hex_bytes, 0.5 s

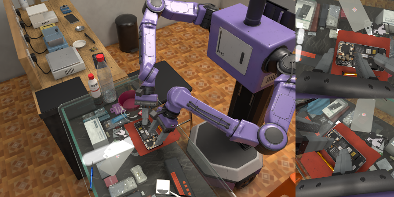R -65 843 677, -12 74 -66, -99 0 17, 0. L -21 843 599, -46 86 -22, -41 1 91, 56. Camera 1693, -5 72 70, 100 6 0

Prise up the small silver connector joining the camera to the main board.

7FA80180F800800800FFB7F880A80B7FF7F77F6D45
